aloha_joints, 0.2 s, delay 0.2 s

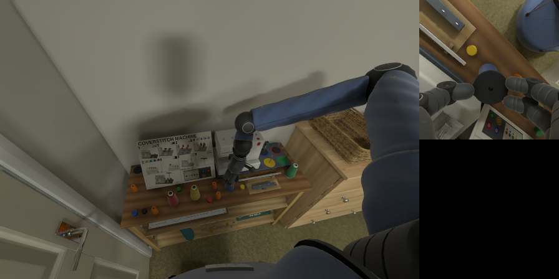R joints 91 50 -117 128 -66 -16 36, 545 -246 138, 2 3 -100, -62 79 1, 43, tips 0 -33 159, 15 32 160, -15 33 161. Torso joints 823. Base. Camera 135 -25 881, 69 -15 -71, -22 -98 0
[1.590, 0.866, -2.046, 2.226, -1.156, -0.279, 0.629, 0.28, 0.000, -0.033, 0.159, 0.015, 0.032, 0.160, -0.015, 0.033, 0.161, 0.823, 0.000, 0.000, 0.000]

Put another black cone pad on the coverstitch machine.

[1.628, 1.065, -2.078, 2.129, -1.137, -0.219, 0.404, 0.19, 0.000, -0.025, 0.156, 0.015, 0.027, 0.159, -0.015, 0.027, 0.158, 0.822, 0.000, 0.000, 0.000]
